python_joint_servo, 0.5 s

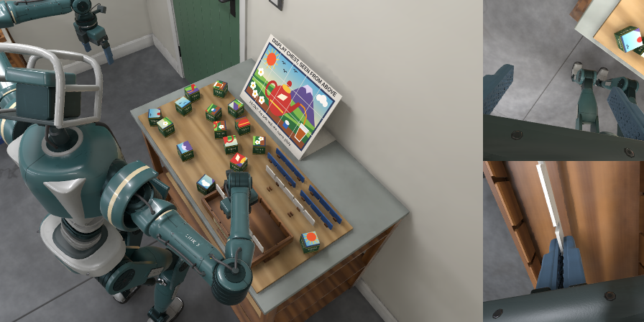R joints 103 99 -116 134 -100 80 -33, 274 -372 884, 1 3 -100, 94 -35 0, 3. L joints -20 129 24 101 125 -83 24, 414 358 1104, 0 0 -100, 0 -100 0, 110. Torso joints 378. Base. Camera -204 -731 2011, 48 35 -81, 59 -81 0
right.servo_j([1.792, 1.728, -2.022, 2.343, -1.740, 1.405, -0.579])
right.gripper.move(0.003)
left.servo_j([-0.341, 2.243, 0.427, 1.770, 2.189, -1.455, 0.424])
left.gripper.move(0.110)
torso.move(0.378)
base.move(0.000, 0.000, 0.000)

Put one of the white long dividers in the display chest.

right.servo_j([1.772, 1.732, -2.036, 2.333, -1.761, 1.378, -0.588])
right.gripper.move(0.000)
